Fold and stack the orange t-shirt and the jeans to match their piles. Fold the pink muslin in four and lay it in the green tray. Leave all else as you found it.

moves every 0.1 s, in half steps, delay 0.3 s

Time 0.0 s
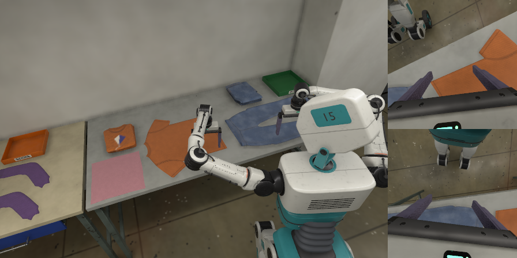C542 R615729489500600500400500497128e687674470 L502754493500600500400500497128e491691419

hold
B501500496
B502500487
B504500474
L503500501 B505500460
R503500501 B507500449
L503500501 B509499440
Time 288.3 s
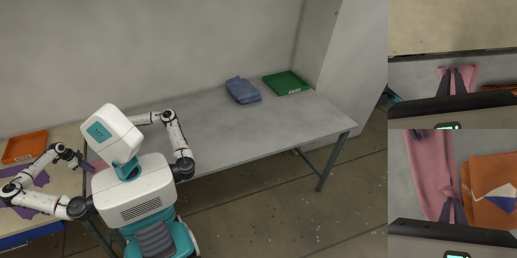C542 R367780509486599501495498600011e451706503 L329780479536592515461500592012e290711395

R464500487498498507500
R464500487498500505500
R464500487
R464500489499500504500
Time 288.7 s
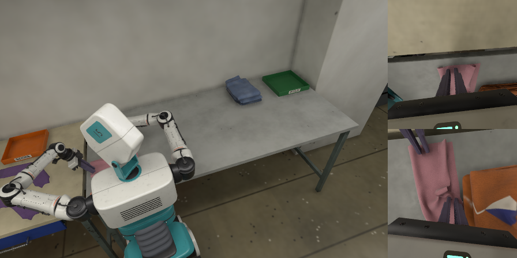C542 R360780506481598499494500600011e447707501 L329780479536592515461500592012e290711395

R464500489
R464500489
R464500487499500503500
R464500487
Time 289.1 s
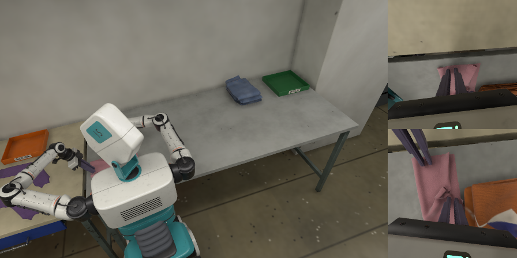C542 R353780504478598498494501600011e442708500 L329780479536592515461500592012e290711395

R464500489
R466500488501500502500
R473500490
R481500494
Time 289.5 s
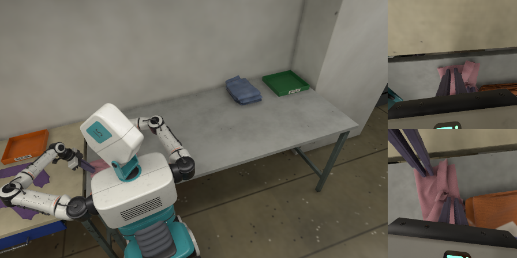C542 R344779501477597497494501600011e433710495 L329780479536592515461500592012e290711395

R490500497501500502500
hold
hold
hold
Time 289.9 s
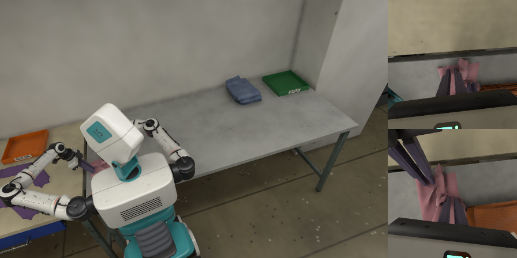C542 R339779499476597497494501600011e430711492 L329780479536592515461500592012e290711395

hold
hold
R504476501 L499480498499500504500
R513450500 L496456495498498507500
R530432500499504498500 L492438501496492512500
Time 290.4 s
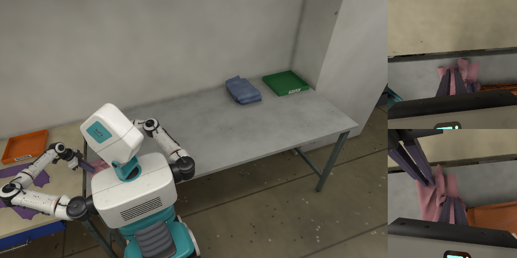C542 R339779499475597498494501600011e430711493 L329780479536592515461500592012e290711395

R547426503499508496500 L486432507491484516500e513456519
R568428508498510494500 L479434518489480517500e520450533
R582434512497512492503e565448518 L474440528487476517500
R591448517499512492500 L472452531487474517500
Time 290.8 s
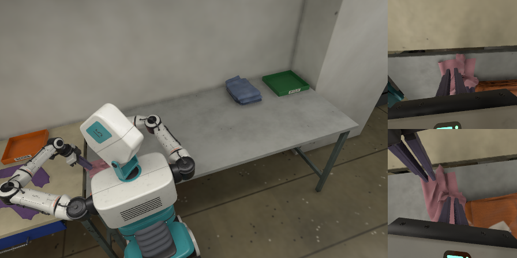C542 R345766499476597498497501600011e436703495 L327768479527595514455500589012e292705396

R596462520499512492513 L476462527489474517511
R596478520497516491500 L480474522490478514500
R596488520496522489510 L485480518491480510522
R597492524495524487500 L488484515492480509500
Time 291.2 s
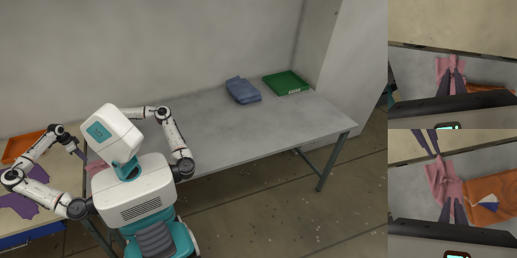C542 R364754503481598500506501600025e452693499 L321757485513599508439501579012e297695406

R598494526495522487511 L489484512494480508519
R603496528496522489500 L491488510494482508500
R600498527494522489504 L490492508494482508505
R582498523495518491500e556494498 L493496504494486508500
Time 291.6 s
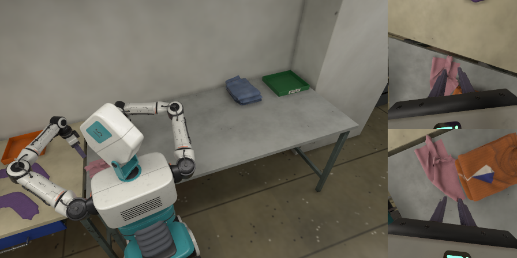C542 R385752508489599500523503597046e467691502 L318753488505600504427501569045e301692412

R556498517497512492500 L496498501496490506500
R528500507
R507500502499502498500
R500500500
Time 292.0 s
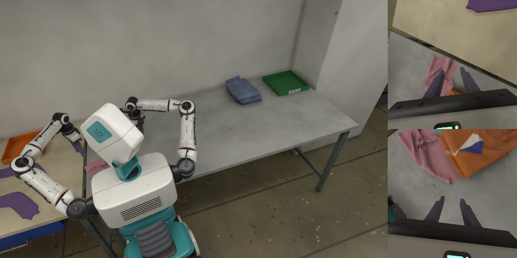C542 R403751513494600498536504593050e481690502 L317751489500600500420500560050e304690415

hold
R498502501502502499497
R492504503502508499500
R486508503500514500500
R480514503500522500500
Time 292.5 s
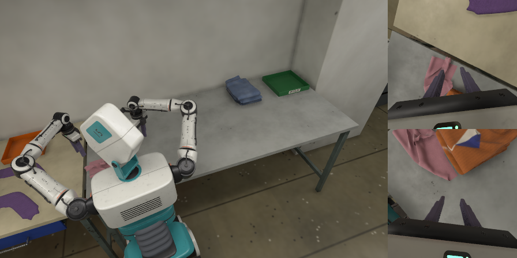C542 R404751513495600498537504593050e481690502 L317751489500600500420500560050e304690415

R475518502502528499500
R473520503504530499490
R474522505504530499484
R475524507503530501500
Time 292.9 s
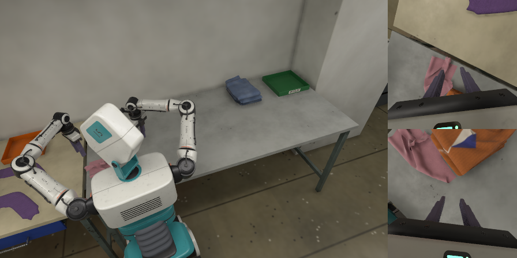C542 R401753513495600499546503589047e479690502 L317751489500600500420500560050e304690415

R475526507503530501495
R477526506502530499500
R475526507502530499495
R475526507503530501500
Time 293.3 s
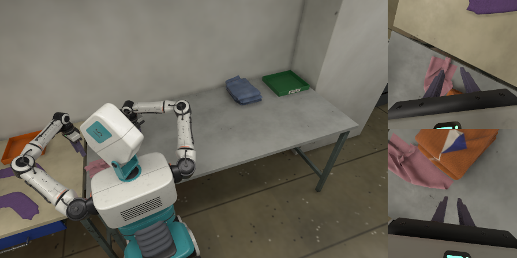C542 R395759515496600503568501574025e471691502 L317751489500600500420500560050e304690415

R475528507501530502495
R475530508500530500500
R477534508500530500496
R484542508500528500500
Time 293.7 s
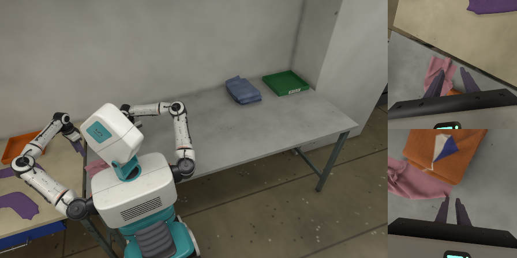C542 R390764516497600504581500558021e466692502 L317751489500600500420500560050e304690415

R490552508498524501500
R493552504498514501500
R497544503497508499500
R499524503
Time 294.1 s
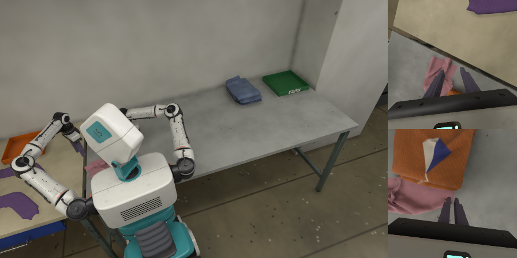C542 R385773518499600504593500537012e459696502 L317751489500600500420500560050e304690415

hold
hold
hold
R500500500
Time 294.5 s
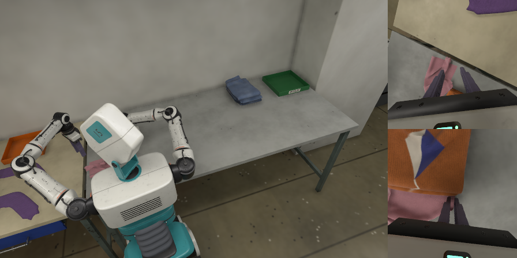C542 R384781518499600503595500531012e458700503 L317751489500600500420500560050e304690415

R500502500
R500504500
R500504500
R500504500
R506506498
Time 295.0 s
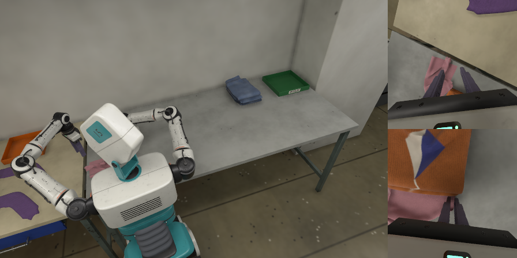C542 R384781518499600503595500531012e458700503 L317751489500600500420500560050e304690415

R516506499
R529506498
R540506499 L501500502
R546506499
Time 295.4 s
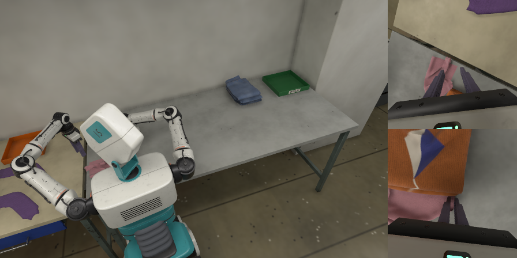C542 R385781518499600503595500531012e459700503 L317751489500600500420500560050e304690415

R548504498
R547506496
R547506496
R544506498
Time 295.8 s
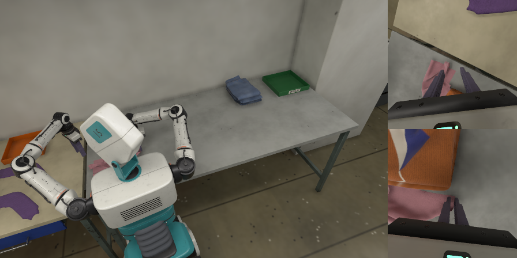C542 R394781518499600503595500531012e468698505 L317751489500600500420500560050e304690416

R534506499
R521506499
hold
hold
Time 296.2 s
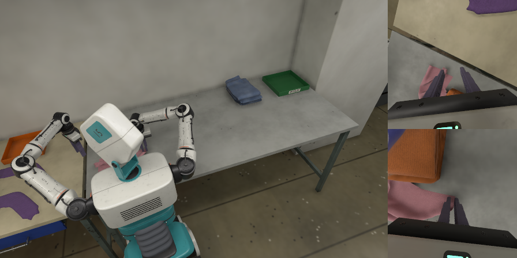C542 R402781517498600503595501531012e476698505 L317751489500600500420500560050e304690416

hold
R504498501502498499500 L520516516500496500497
R504488499502496499504 L543534532500494500500
R500480500500492500500 L554546541500494500500e526506544
R498474501497484499516 L554546541502492499500
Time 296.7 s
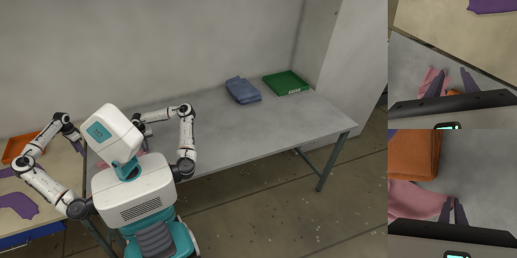C542 R403781517499600503595500532012e477698505 L317752490500600500420500559050e305690417

R499476503497474499500 L545540531502494499500
R499480503497466499521 L534532524502496499500
R499484503497462499500 L527526516500496500500
R499488504497462499506 L521522512
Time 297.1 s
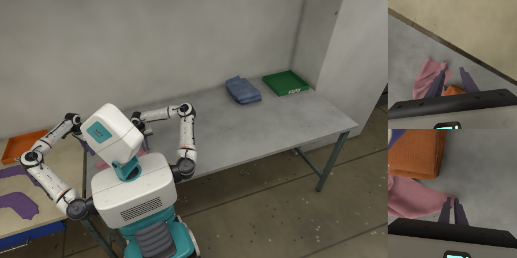C542 R404777517499600503591500540028e478696504 L329761498500600500417500555047e310692426

R499492503497462499500 L513522508500498500500
R498496501499462498500 L508520506502498499500
R498500501499462498500 L505518502
R499502503500462500500 L506518498
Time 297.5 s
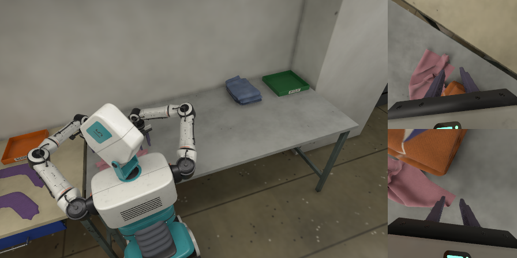C542 R403773518499600500576500564046e477697505 L334767501500600499415500553047e312695430

R497502503500462500500 L506520498500498500500
R496502501500462500500 L503518497
R497502499500470500500 L503512497e500498500
R499502498500480500500 L501506497e500498500
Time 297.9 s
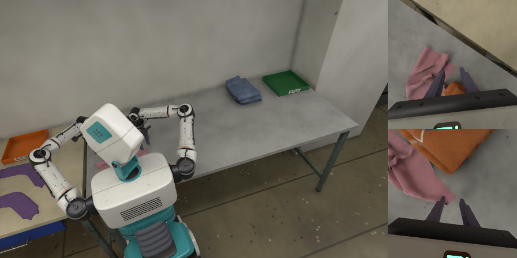C542 R403773518500600500558500582046e477699505 L335770502500600500415500552047e312696430

R500502500500490500500 Le500498500
L499502498
L500500500
hold
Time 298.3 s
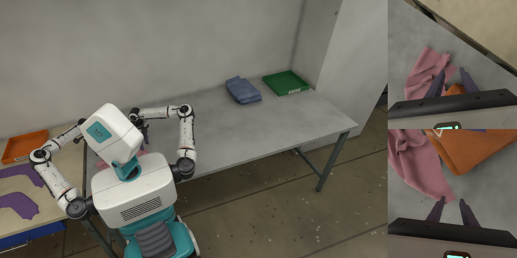C542 R403774518500600500537500593046e476700505 L336773501500600500414500552047e312696430

L500502500500500500497
R498508501 L500510500
R496518501500500500497 L498518501
R496522501 L496524501
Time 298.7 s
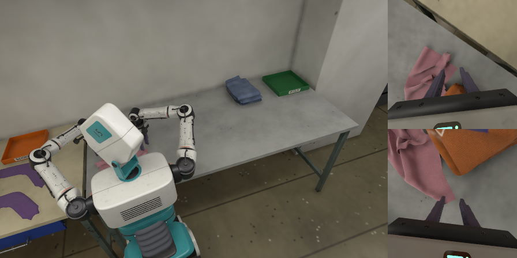C542 R403774518500600500536500593046e476700505 L336773501500600500414500552047e312696430

R496522501 L497524499
R499522503 L497524499
R499522503 L498522501
hold
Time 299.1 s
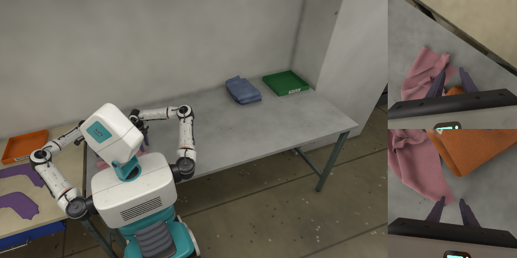C542 R402778518500600500536500593045e475702506 L335778501500600500414500552044e311698431

L500504500
R500500500
Re501492497
hold
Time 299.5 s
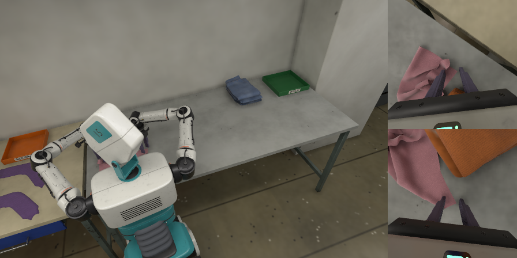C542 R402781519500600500536500593043e475703506 L335781501500600500414500552044e311700431

hold
hold
hold
R500502500 L500504500
